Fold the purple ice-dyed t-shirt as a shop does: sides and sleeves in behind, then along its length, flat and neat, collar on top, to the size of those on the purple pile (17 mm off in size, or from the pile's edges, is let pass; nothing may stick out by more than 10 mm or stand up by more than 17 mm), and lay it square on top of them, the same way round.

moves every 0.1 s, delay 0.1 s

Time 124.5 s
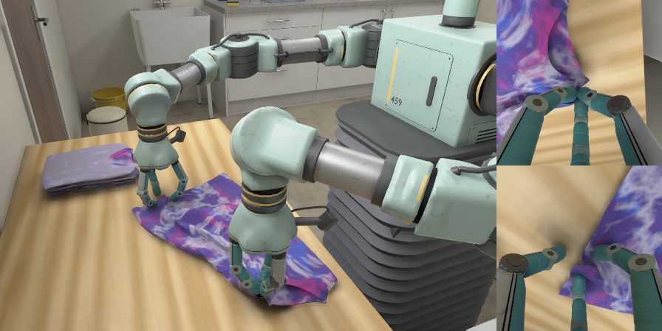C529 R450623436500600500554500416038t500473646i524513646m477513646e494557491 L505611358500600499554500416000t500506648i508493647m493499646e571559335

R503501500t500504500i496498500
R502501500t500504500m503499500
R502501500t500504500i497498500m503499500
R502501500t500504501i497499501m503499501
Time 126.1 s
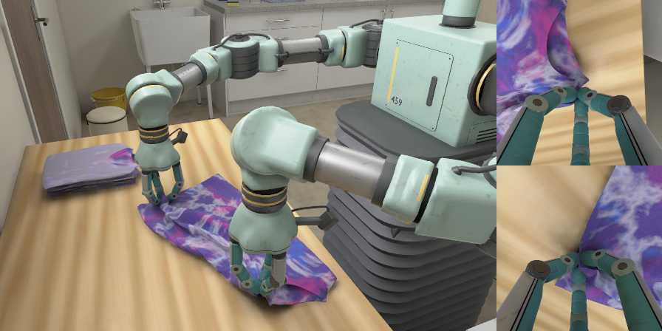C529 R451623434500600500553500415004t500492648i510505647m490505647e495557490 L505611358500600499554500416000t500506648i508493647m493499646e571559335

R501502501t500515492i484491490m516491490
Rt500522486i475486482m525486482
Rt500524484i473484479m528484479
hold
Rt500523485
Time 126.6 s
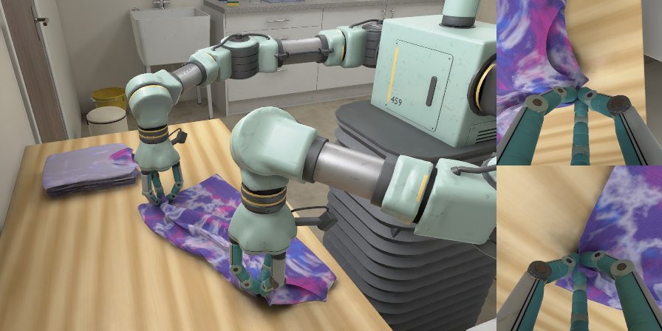C529 R451623434500600500553500416001t500495647i508505646m491506646e495557489 L505611358500600499554500416000t500506648i508493647m493499646e571559335

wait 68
R502496503 L501497501
R503489504499499500500 L502495502501501500500
R504480505 L504491502
R506471506 L506487502
R509466509500500500500 L509482503
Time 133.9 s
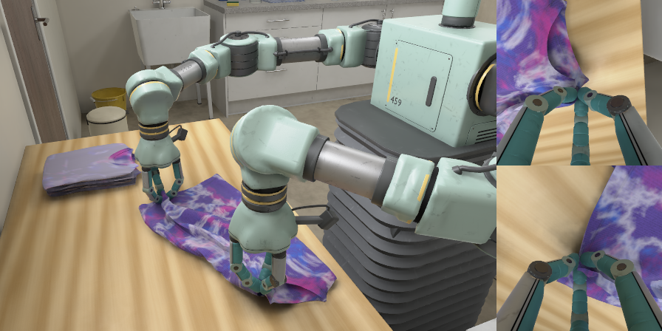C529 R451620435500600500554500416001t500495647i508505646m491506646e494555492 L505610358500600500553500415000t500506648i508493647m493499646e572558335

R511463511 L512479504
R514462513 L515476506
R517462514 L517475507
R520463517 L520473508
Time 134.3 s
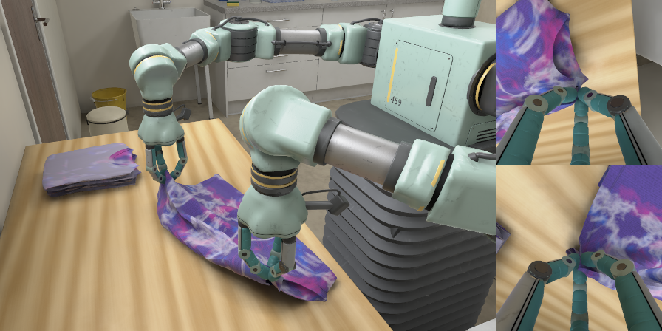C529 R454608438500600500554500416001t500495647i508505646m491506646e493547498 L509603359499600500553501415000t500506648i508493647m493499646e574554333

R523464518 L522471509
R525466519 L524471512
R526468520 L526471513
R527471521 L528473515500500499500
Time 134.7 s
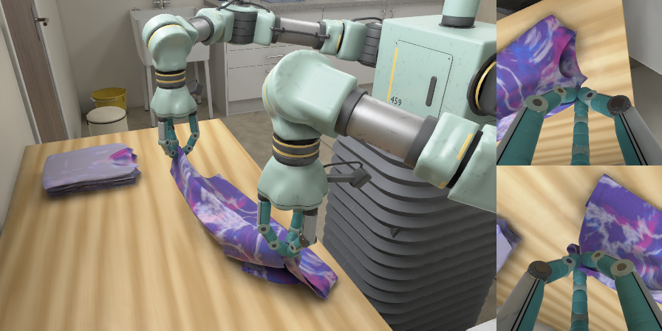C529 R461596444500600500554500416001t500495647i508505646m491506646e493539507 L516594362499600500553501415000t500506648i508493647m493499646e578549331

R527473522 L529475515
R528477521 L529478516
R528480520 L529482516
R527484518 L527485516
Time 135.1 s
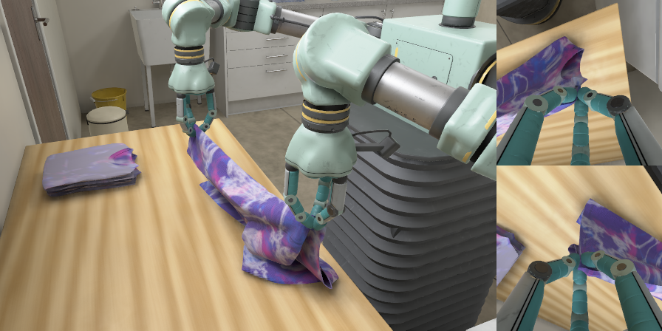C529 R471586451499600500554500416001t500495647i508505646m491506646e495533518 L525585367500600500553500415000t500506648i508493647m493499646e582545329

R525487516 L526488514
R522491514 L522490513
R518493512 L519493511
R513495509 L513495509
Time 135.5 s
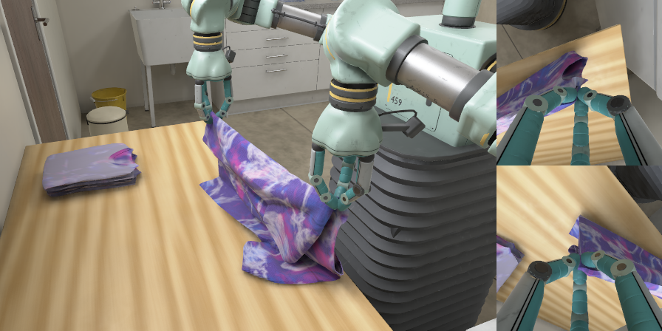C529 R479582457500600500554500416001t500495647i508505646m491506646e496531525 L534581372500600500553500415000t500506648i508493647m493499646e585543328

R509497506 L509498506
hold
hold
hold
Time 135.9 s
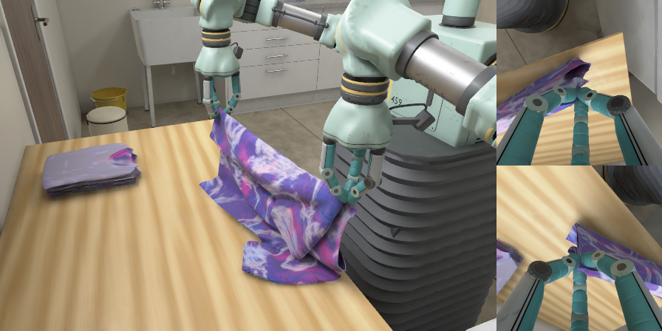C529 R483581459500600500554500416001t500495647i508505646m491506646e497530528 L538580375500600500553500415000t500506648i508493647m493499646e585543328

L501498501
hold
R501499500
R501500500
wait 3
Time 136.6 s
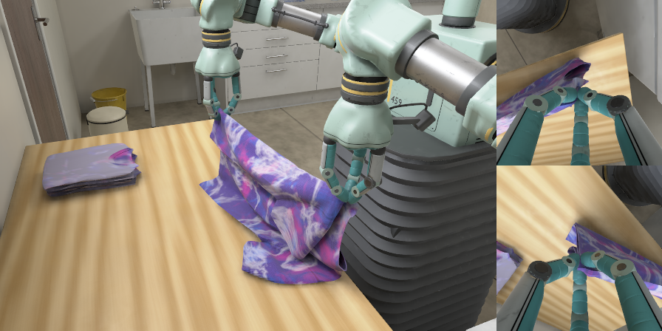C529 R483581459500600500554500416001t500495647i508505646m491506646e497531528 L538580375500600500553500415000t500506648i508493647m493499646e585543328

hold
R503497502 L505499503
R506495504500501500500 L510499505499499501500
R509496506 L514500507
R511498507 L515500508
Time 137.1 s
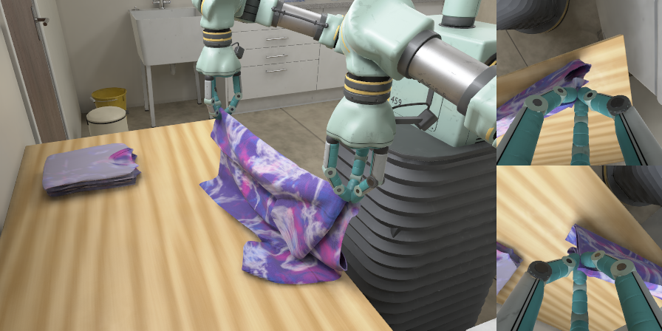C529 R484581459500600500554500416001t500495647i508505646m491506646e497530528 L540580375500600500554500416000t500506648i508493647m493499646e585543328

R510500506 L513500508
R507500505 L510500507
R504500503
hold
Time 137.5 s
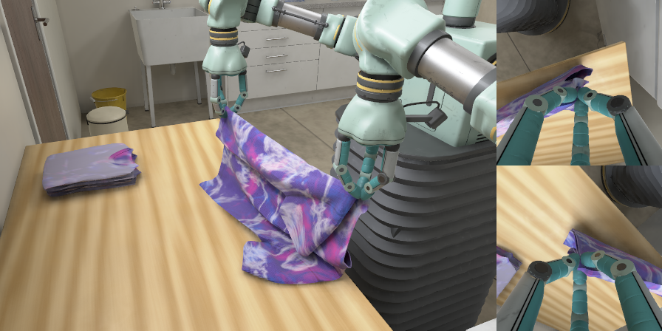C529 R487581461500600500553500415001t500495647i508505646m491506646e497531530 L544581378499600499554500416000t500506648i508493647m493499646e586544327

hold
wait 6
R496499497 L495500497
R491500494501499500500 L489501493501500499500
R486503491 L483503489
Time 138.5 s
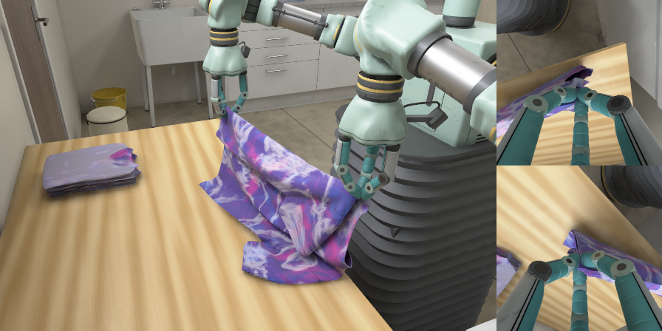C529 R487581461500600500553500415001t500495647i508505646m491506646e497531530 L544581378500600500554500416000t500506648i508493647m493499646e586544327

R484505490 L481505488
R484508490 L481508488
R485510490 L482511489
R486514492 L484514490
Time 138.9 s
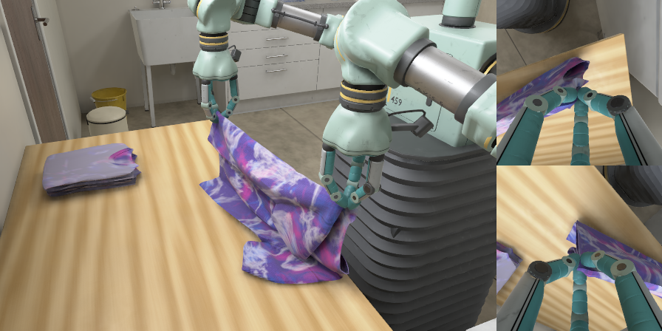C529 R481583457500600501554500416001t500495647i508505646m491506646e496531526 L537583374501600501554500416000t500506648i508493647m493499646e585545328

R487517492 L485518491
R488521493 L486521492
R489523493 L487523492
R489524493 L488524492
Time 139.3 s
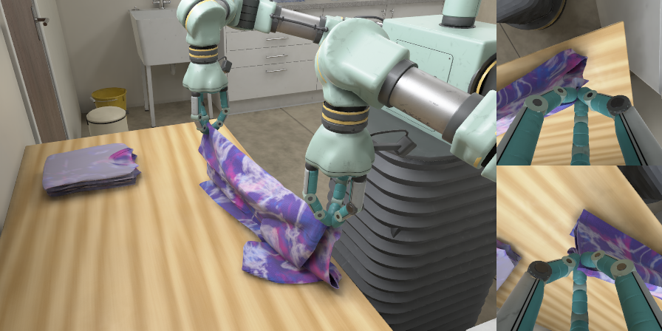C529 R476589454500600501554501416001t500495647i508505646m491506646e495535522 L531589370501600501554500416000t500506648i508493647m493499646e584548328

R489525493 L489525493
R489525493 L489525493501500499500
R489525493500500499500 L488525493502500497500
R488526493501500498500 L487525492503500495500
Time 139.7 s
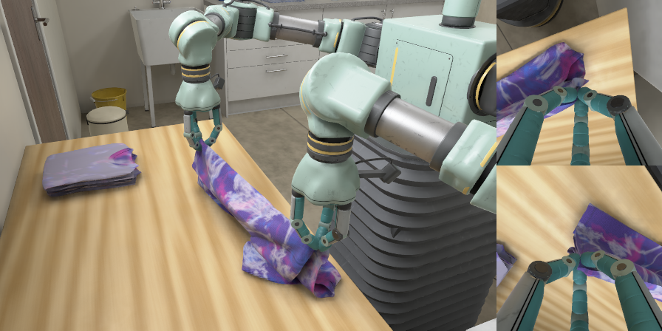C529 R472598451500600501554501416001t500495647i508505646m491506646e493540518 L527598367501600501554500416000t500506648i508493647m493499646e583553328

R487525493501500498500 L485525491504500494500
R486524492501500498500 L484523490504500494500
R485521490501500498500 L482521489504500494500
R483519489501500498500 L481519488503500495500
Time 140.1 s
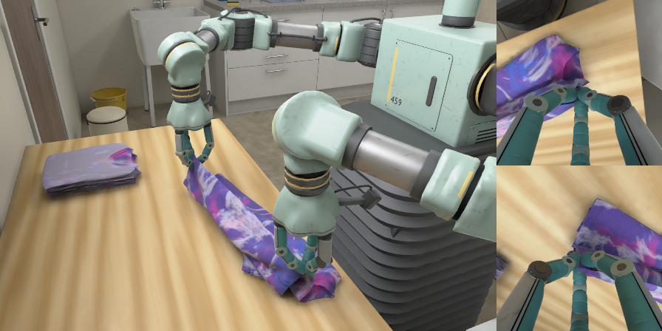C529 R467607449503600502554500416001t500495647i508505646m491506646e492546513 L521607364508600506554500416000t500506648i508493647m493499646e580558330

R481517488502500498500 L480517487503500495500
R480516488502500498500 L480516487503500495500
R481513489 L481514489503500495500
R488509493501500499500 L487509492502500496500
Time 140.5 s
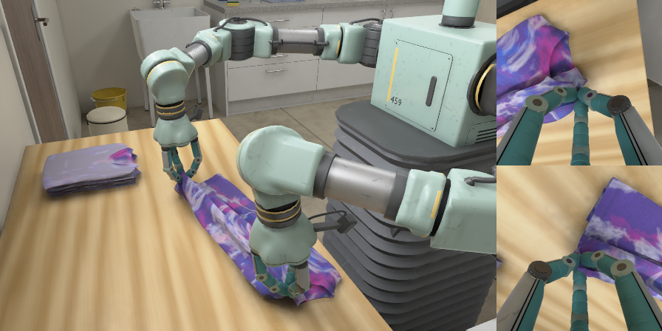C529 R460614444506600504554500416001t500495647i508505646m491506646e493550503 L514614359515598510554500416000t500506648i508493647m493499646e574560334

R495503497
hold
hold
L501498501
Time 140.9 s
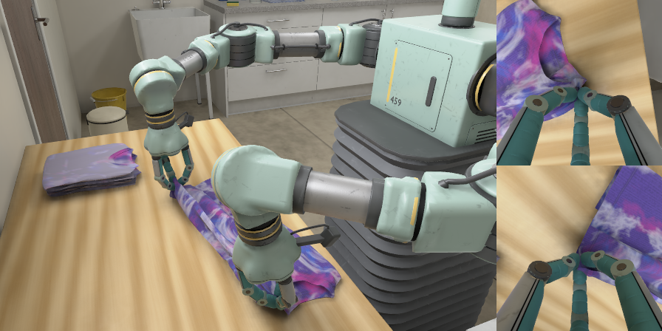C529 R457617442507600505554501416001t500495647i508505646m491506646e493551497 L511617357519597512554500416000t500506648i508493647m493499646e570560336

hold
hold
hold
hold
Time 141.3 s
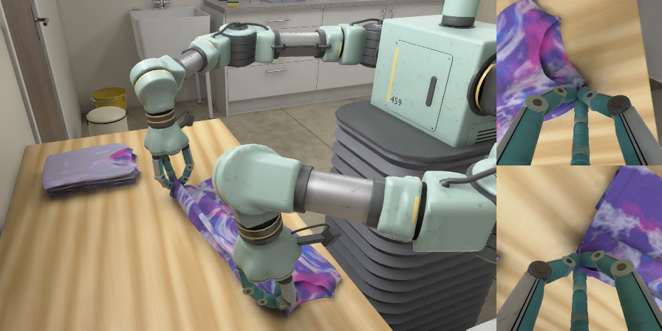C529 R457617442507600505554501416001t500495647i508505646m491506646e493551497 L511617357519598512554500416000t500506648i508493647m493499646e570560336

R496504498500501499500 L495503498501500499500
R491508495500501498500 L489507494502500497500
R489510494 L487510493502500497500
R491508495 L489508494
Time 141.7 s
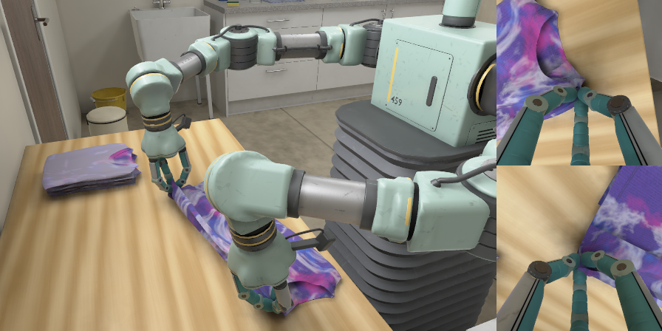C529 R455619441509599505553500416001t500495647i508505646m491506646e494552494 L509619356521597513554500416000t500506648i508493647m493499646e568560338

R496504498 L495504497
hold
hold
hold
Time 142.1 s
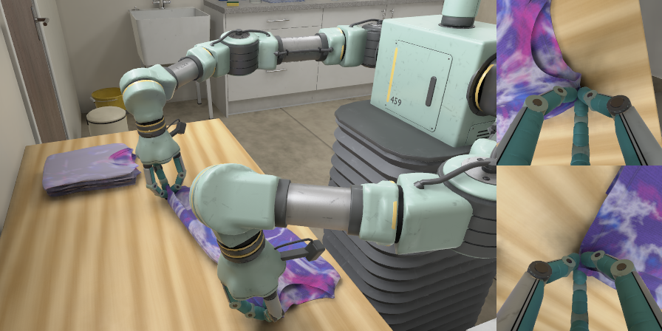C529 R453620439509599505554500416001t500495647i508505646m491506646e495554489 L506621354522597514554500416000t500506648i508493647m493499646e565561340

R501499501
hold
hold
hold
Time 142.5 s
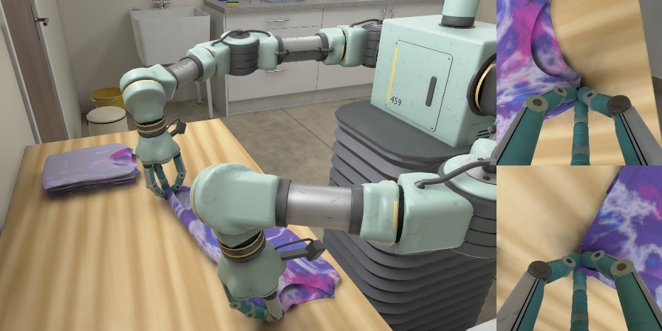C529 R453621439509599505554500416001t500495647i508505646m491506646e495554489 L506621354521597514554500416000t500506648i508493647m493499646e565561340

R501499501 L499499500
L498500499
R500500501 L497500499
L497500499
R501500501
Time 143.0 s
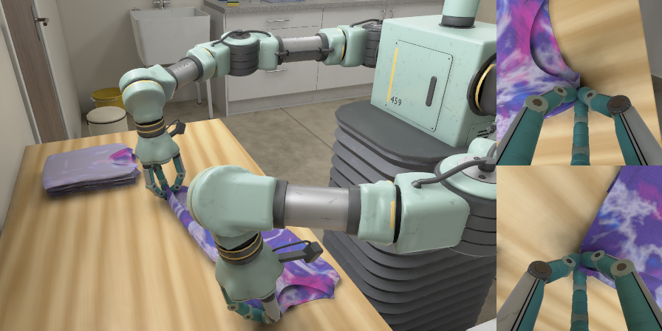C529 R452621439509599505554500416001t500495647i508505646m491506646e495554489 L505621354521597514554500416000t500506648i508493647m493499646e564561341

hold
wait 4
R502499502
hold
hold
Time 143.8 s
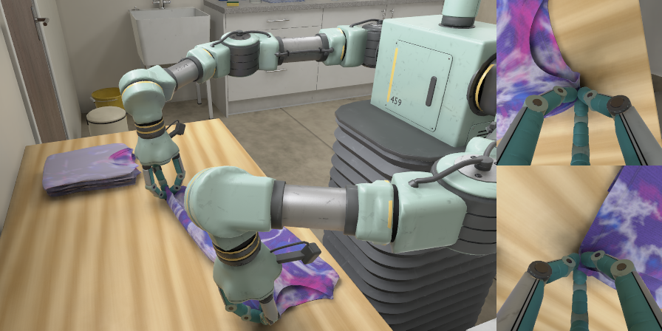C529 R452621439509599505554500416001t500495647i508505646m491506646e495554488 L505621353521597514554500416000t500506648i508493647m493499646e563561341

R502498502
hold
hold
hold
Rt500522485i474485480m526484480 L501499501500500499500t500477485i474518479m525511481
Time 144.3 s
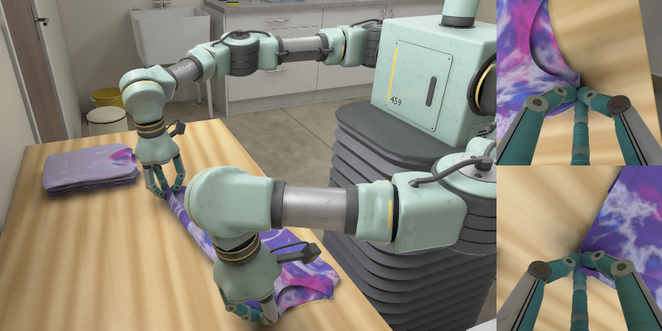C529 R452621439509599505554500416001t500495647i508505646m491506646e495554489 L505621353521597514554500416000t500506648i508493647m493499646e563561341

R502499501501500501500t500509492i486491489m515490489 Lt500490491i485511487m514505489
Rt500484499i509505498m492504498 Lt500515499i509497498m490491499
Rt500471500i525515501m475514501 Lt500530500i526488500m473481501
R501497501t500465500i529518501m472517501 L502497500t500529500i530485500m470478502
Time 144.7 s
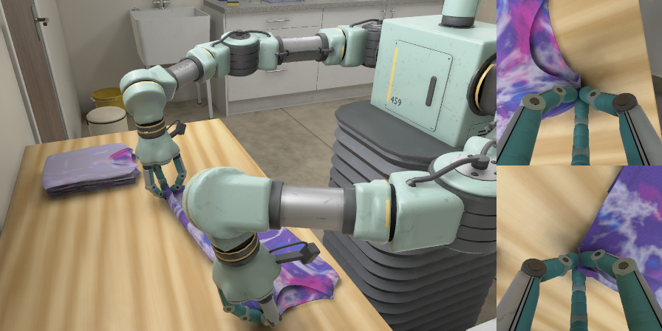C529 R452621439508599506554501416008t500488645i511505644m489506644e495554489 L505621353522596514554500416006t500512646i510493645m491497644e563561342

R500495502t500476500 L501495499t500524500i523487501m476485502
R500491502t500490500i510506500m490506500 L501492499t500511499i510494500m490494500
R500488503 L501489499t500504500
R500483503499500501500 L503483500499500502500
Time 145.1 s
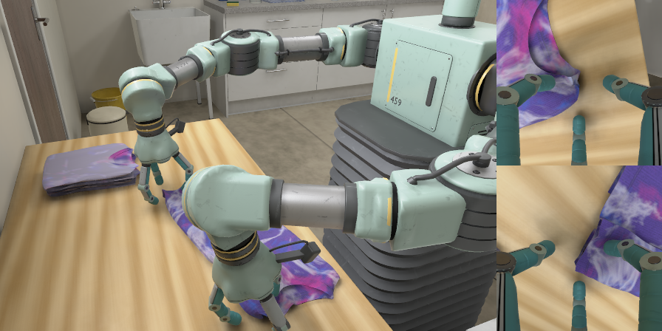C529 R452619439508599506554501416067t500459646i536521646m464521646e495554488 L505620353522596514554500416067t500541646i536479646m464479646e563560342

R502478504 L504478500497500504500
R506472504498500502500m501500500 L506472504496500506500
R512467503498500502500 L508468509496500506500
R518466503498500503500 L513466515496500506500
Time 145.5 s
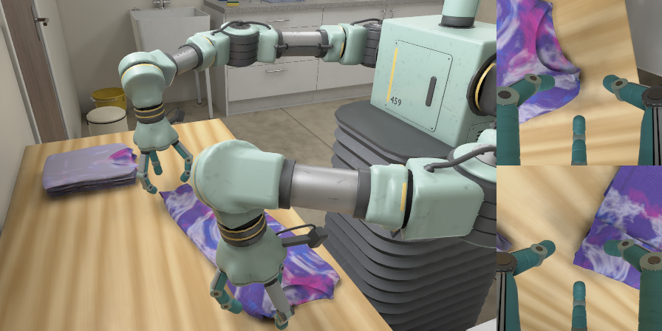C529 R452612440507600505554501416067t500459647i536521646m464521647e494549491 L506613353517598511554500416066t500541646i536479647m464479646e565556339

R522466503 L515465519496500506500
R526469503499500502500 L518468522497500506500
R529473503498500502500 L518471524497500506500
R530478502498500502500 L519477525497500505500
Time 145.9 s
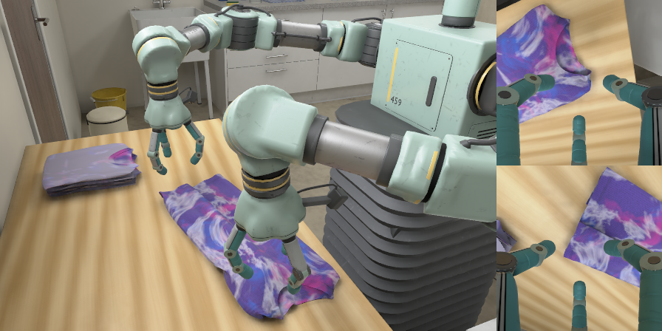C529 R460601441503600503554501416067t500459647i536521646m464521647e494542499 L511601359510599506554500416066t500541646i536479647m464479646e571551335

R529483502498500502500 L517481525496500506500
R526488501499500502500 L515486522496500506500
R522492500499500502500 L512490519497500505500
R516495500 L508495513498500503500
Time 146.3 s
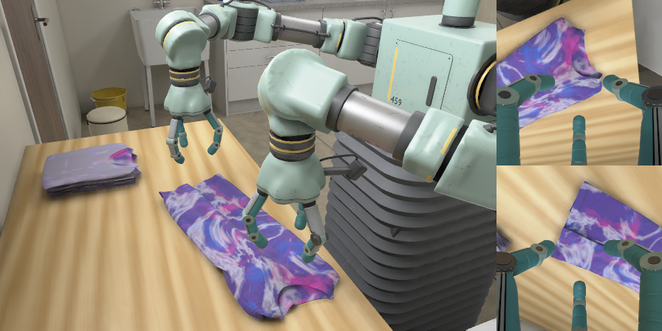C529 R469595441500600501553501416067t500459647i536521646m464521647e494538506 L516595367502600501554500416066t500541646i536479647m464479646e575549333

R510497500 L505497509
R505498500
hold
hold
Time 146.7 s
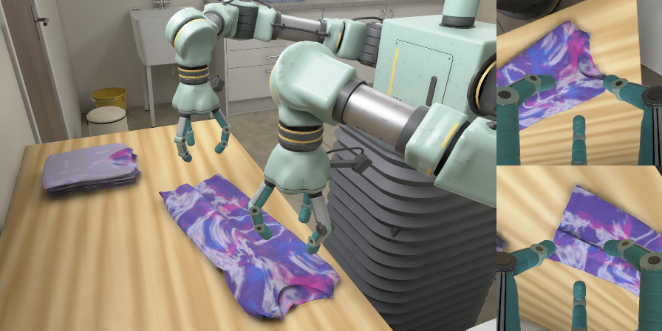C529 R472594441500600501553501415067t500459647i536521646m464521647e494537508 L517594370501600500554500416066t500541646i536479647m464479646e575549333

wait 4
R500499500
hold
hold
hold
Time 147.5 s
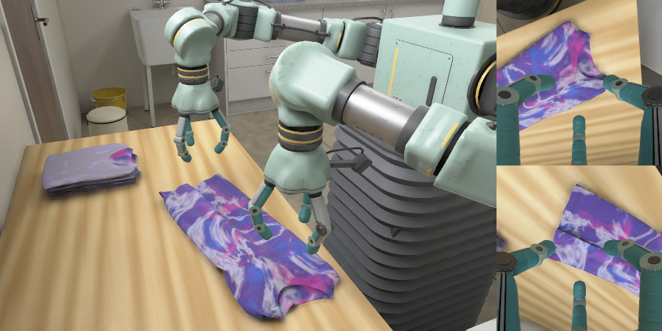C529 R472594440500600501553501415067t500459647i536521646m464521647e494537508 L517594370501600500554500416066t500541646i536479647m464479646e575549333

R499500499499492500500t500504500i497498500m503497500 L498500500500508500500t500496500i497502500m503502500
R495502497499484500500t500505500i496497500m504497500 L494502499500516500500t500495500i496503500m504502500
R492504495500478500500 L490504497500522500500m504502500
R490505493500476500500t500503499i496498499m504498499 L488505497500523501500t500497499i495503499m504503499
R489506492500476500500t500509498i489494497m511494497 L487506496500523501500t500491498i488507497m512507497
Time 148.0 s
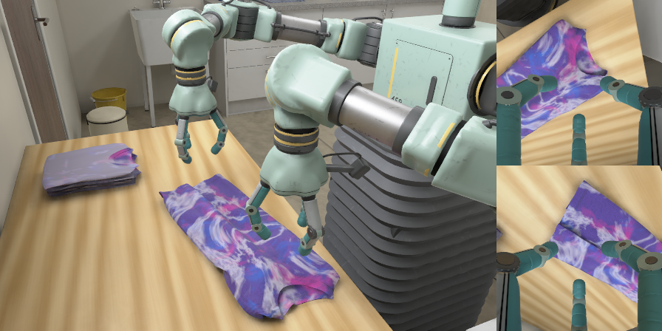C529 R471595439500600500565500424059t500463647i533519647m467519647e494538506 L516595369501600500541500409059t500537647i533481647m467481646e574549333

R488506492500476500500t500501500i499500500m501500500 L487506496500524501500t500500501i499500500m500501500
R487508492500477500500t500498501m498501501 L486507495500524500500t500502501m498499501
R487508492499477500500 L486508495500523500500
R487509492499477500500 L485508495500523500500
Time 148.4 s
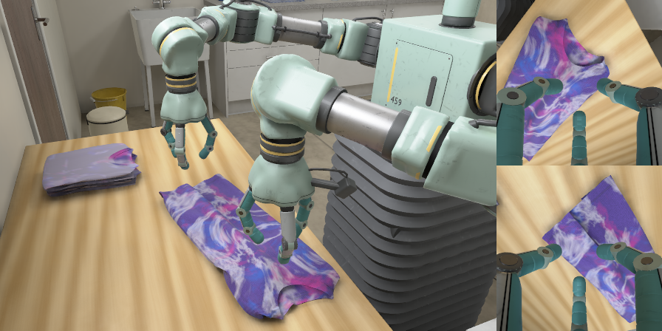C529 R466598436500600501584500447051t500466646i529517646m471517646e494538501 L511598367500600500513500401051t500534647i529484646m471484646e572548335

R487509492500477500500 L486509496500523500500
R488510492500477501500 L486509496500523501500
R489510492500477501500 L487510496500523501500
R489510493499477500500 L488510496500523501500
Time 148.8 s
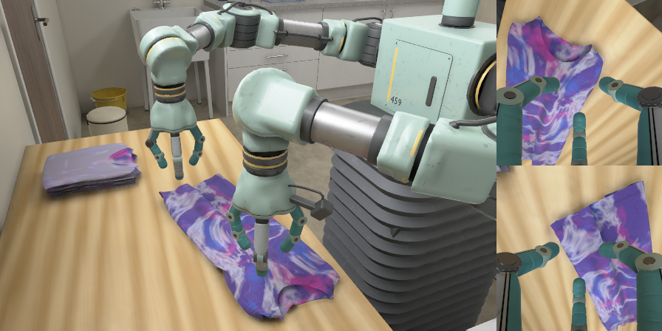C529 R461602433500600500596500472056t500464647i531518646m469518647e495540495 L505602365501600500485500401055t500536647i531482646m469482646e569548337

R489510494500476500500 L489510497500524500500
R490511494500476500500 L489511497500523500500
R492512495500476500500 L490511497500523500500
R493512495499477500500 L492512497500523501500
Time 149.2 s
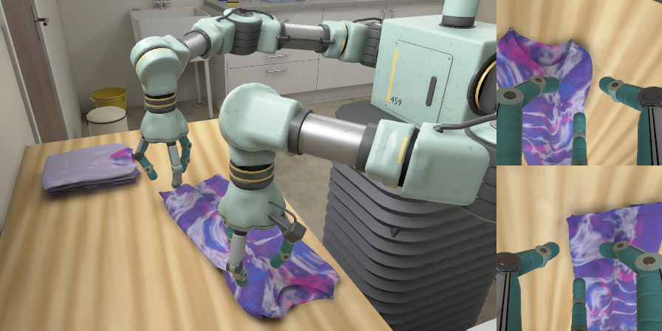C529 R457606430501600500600499501056t500464647i531518646m469518647e495542490 L501606364501600501457501410055t500536647i531482646m469482646e567549339

R494512497499477500500 L493512498500523501500
R496512497499477501500 L495513499500523500500
R497513498500477500500 L496512499500523500500
R498513499500477500500 L497512500500523500500
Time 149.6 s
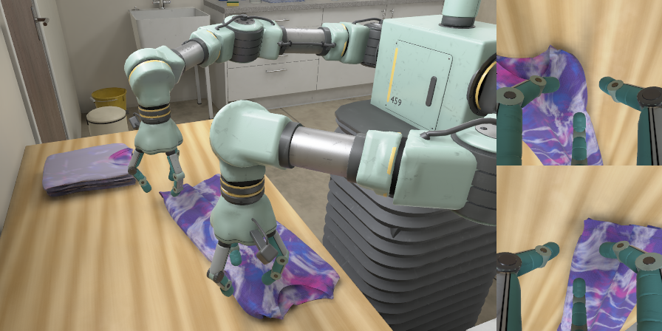C529 R454610428501600500596499529056t500464647i531518646m469518647e496546485 L498611363500600501434501425055t500536647i531482646m469482646e565550340

R499513500500478500500 L498512500500522501500
R500509501500485501500 L499509501500516501500
hold
R501499501500498500500 L501499501
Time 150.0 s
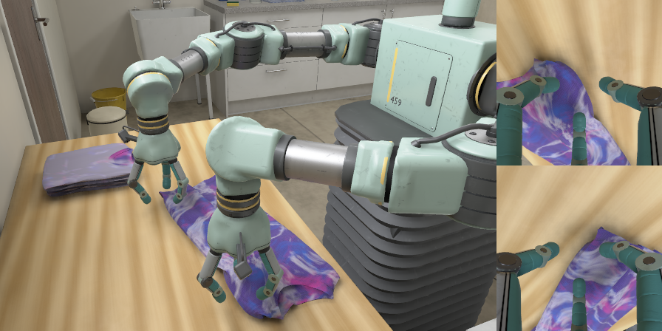C529 R453615427501600500585499553056t500464647i531518646m469518647e497549483 L496615362500600501416501445055t500536647i531482646m469482646e564552341

R502498502
hold
R502500502 L501499501
R502504502499500501500 L500504500499499500500
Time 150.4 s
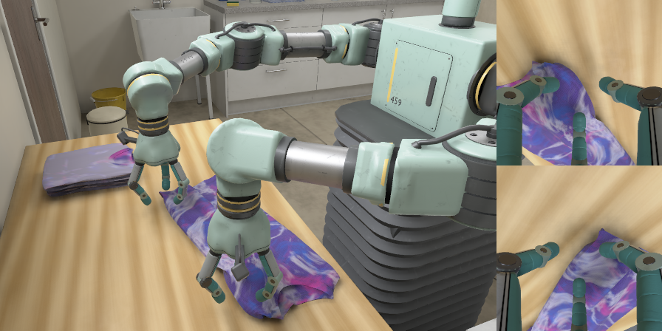C529 R453616427501600500584499554056t500464647i531518646m469518647e497549483 L496616362500600501415500447055t500536647i531482646m469482646e564552340

R503509502 L500509500
R503512503 L500513500
R503512502500501501500 L500512500
R502508502 L500507500
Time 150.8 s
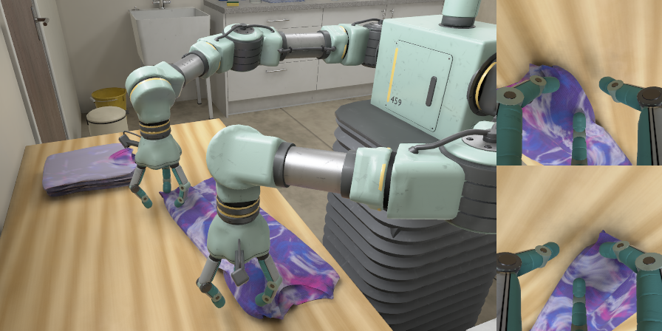C529 R454618428500600500584500554056t500464647i531518646m469518647e496550484 L496618362500600500416500446055t500536647i531482646m469482646e564554341

hold
hold
hold
hold
hold
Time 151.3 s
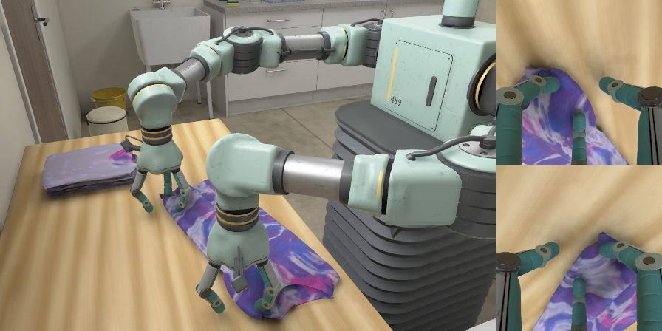C529 R454621428499600500584501554056t500464647i531518646m469518647e496551485 L496621362500600500416500446055t500536647i531482646m469482646e564555341

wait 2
R502499502 L501499501
R502500502 L501501501
R502501502 L501502501
R502502501 L501502501
R502503501 L500502501
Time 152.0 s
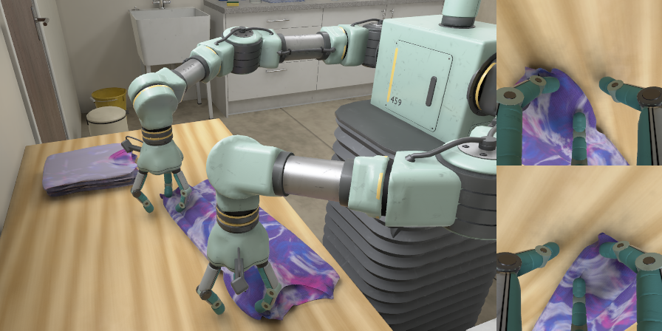C529 R454621428500600500584501554056t500464647i531518646m469518647e496552485 L496621362500600500416500446055t500536647i531482646m469482646e564555341

R501503501 L500502501
R501503501 L501502501
R501502501 L501501501
R502502502 L501502501
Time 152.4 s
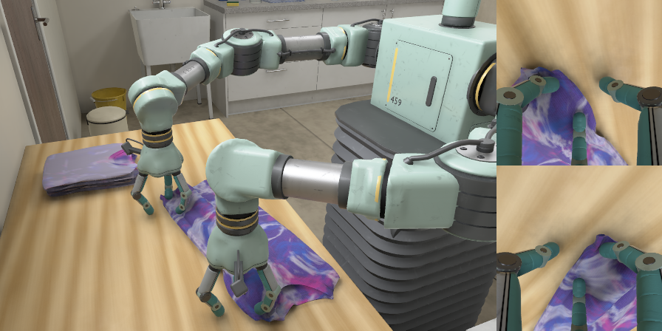C529 R454622428500600500584500554056t500464647i531518646m469518647e496553485 L496622362500600500416500446055t500536647i531482646m469482646e563556341

hold
Li501500501
R501501501i501500501
hold
L501501501500500500500
